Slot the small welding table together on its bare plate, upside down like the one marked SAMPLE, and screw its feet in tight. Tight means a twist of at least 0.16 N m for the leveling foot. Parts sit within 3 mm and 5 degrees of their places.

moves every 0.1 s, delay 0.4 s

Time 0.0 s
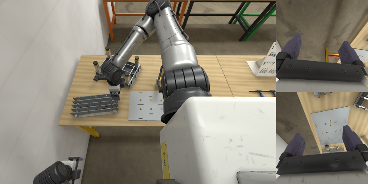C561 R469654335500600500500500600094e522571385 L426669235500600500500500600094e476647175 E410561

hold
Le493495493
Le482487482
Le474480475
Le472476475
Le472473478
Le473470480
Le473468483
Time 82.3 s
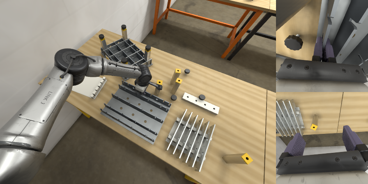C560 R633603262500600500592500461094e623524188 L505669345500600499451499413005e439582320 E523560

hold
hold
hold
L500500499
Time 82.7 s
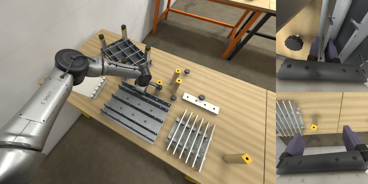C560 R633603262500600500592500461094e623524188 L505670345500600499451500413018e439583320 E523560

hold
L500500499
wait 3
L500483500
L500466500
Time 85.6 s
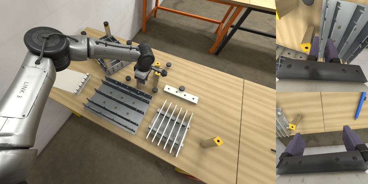C560 R633602262500600500592500461094e622524188 L506638345500600499451499413018e432564321 E523560

hold
hold
hold
hold
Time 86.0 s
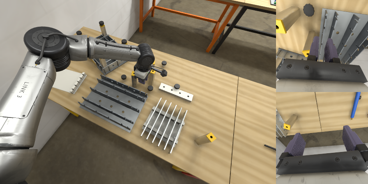C560 R633603262500600500592500461094e623524188 L505638345500600500451499413018e432564321 E523560

hold
L507502492500494500500
L514504484500488500500
L520506479500485500500
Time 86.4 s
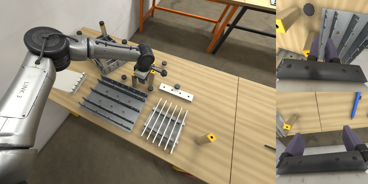C560 R633602262500600500592500461094e623524188 L505638345500600499451500413018e432564321 E523560

L522506478500483500500
L523506477500481500500
L523506476500481500500e522498498
L523506475500482500500
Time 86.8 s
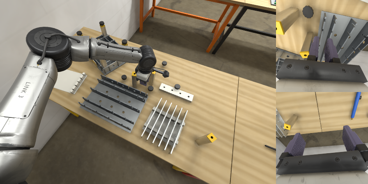C560 R633602262500600500592500461094e623524188 L508638342500600499459499409018e434564321 E523560

L523506476500482500500
L522506476500482500500
L522506476500482500500
L523507476500481500500
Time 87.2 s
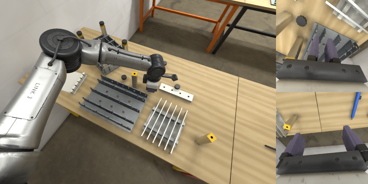C560 R633602262500600500592500461094e623524188 L518641332500600500485500401018e442565321 E523560

L523507476500481500500
L522506476500482500500e525500493
L522506476500482500500
L523506477500482500500
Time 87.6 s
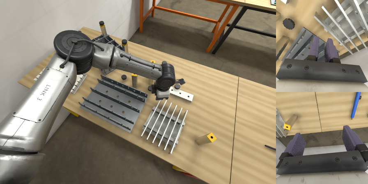C560 R633602262500600500592500461094e623524188 L527644321500600500512500401018e452566319 E523560

L523507476500481500500
L522506476500481500500
L522506476500482500500
L522506476500482499500
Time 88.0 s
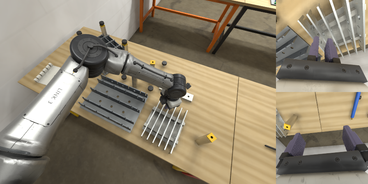C560 R633602262500600500592500461094e623524188 L537646311500600500539500408018e463567316 E523560

L523506476500482499500e525503487
L522506476500482500500
L522506477500482500500
L518506481500485500500
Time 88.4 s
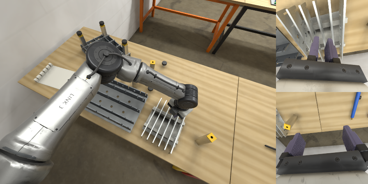C560 R633602262500600500592500461094e623524188 L547649301499600500563500422018e473570312 E523560

L513504486500489500500
L507501493500494500500
L502500498
L500500500
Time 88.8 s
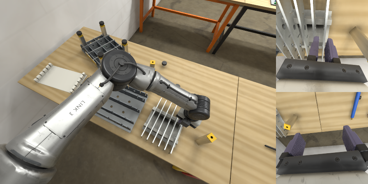C560 R633602262500600500592500461094e623524188 L555652291500600500579500439018e484572306 E523560

hold
hold
L493511505
L487522510
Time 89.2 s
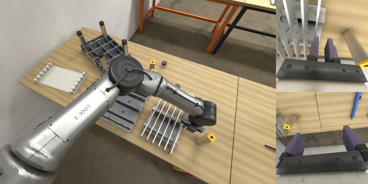C560 R633602262500600500592500461094e623524188 L560653286500600499587500451018e487574304 E523560

L489526508500501500500
L496523503
L501519500e504509496
L501514500e505505496
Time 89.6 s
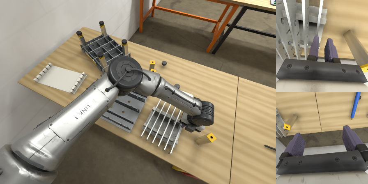C560 R633602262500600500592500461094e622524188 L558656288500600500587500451018e487575304 E523560

L500509500e501505498
L499507500
hold
hold
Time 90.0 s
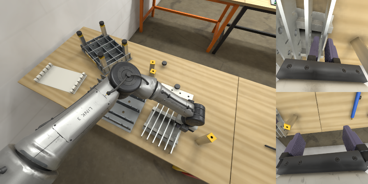C560 R633602262500600500592500461094e623524188 L557665289500600500586500450018e486581304 E523560

L500500500500500500482
L500500500
hold
hold
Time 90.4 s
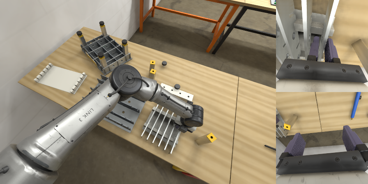C560 R633603262500600500592500461094e623524188 L557668289500600499586500450018e486583304 E523560

hold
hold
hold
hold
hold
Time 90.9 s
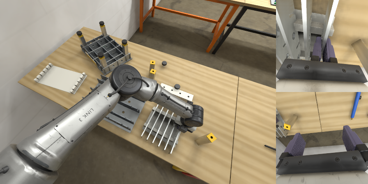C560 R633603262500600500592500461094e623524188 L557668289500600499587500450005e486583304 E523560

hold
L500483500
L498465501
L489456507
Re500501500 L477460513500499500500e475468517
L463475519e465474521
L454491524e457485521
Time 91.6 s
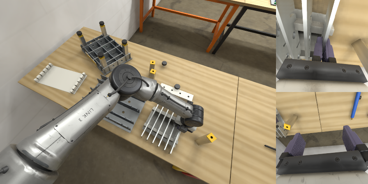C560 R633603262500600500592500461094e623524188 L556666289500600500587500450005e486582304 E523560

L450500526e456491519
L450501525499499501500e455492516
L450500525e453494514
L450500525500499501500e453494511
